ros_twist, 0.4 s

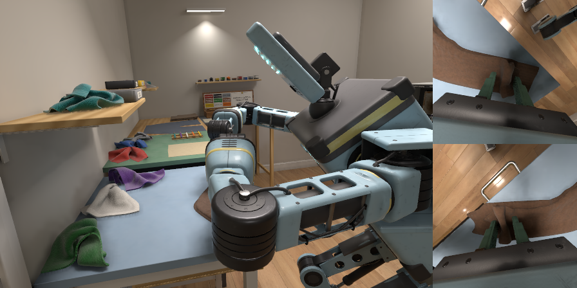R 479 -138 779, 1 -1 -100, 17 99 0, 31. L 425 96 779, 1 0 -100, -70 71 -1, 38. Base. Camera 394 734 1162, 11 -96 -25, -99 -10 -5

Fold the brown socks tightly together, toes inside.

right_twist: {linear: {x: 0.000, y: 0.000, z: -0.007}, angular: {x: 0.00, y: 0.00, z: 0.00}}
right_gripper: {position: 0.028}
left_twist: {linear: {x: 0.000, y: 0.000, z: -0.007}, angular: {x: 0.00, y: 0.00, z: 0.00}}
left_gripper: {position: 0.038}
cmd_vel: {linear: {x: 0.000, y: 0.000}, angular: {z: 0.000}}
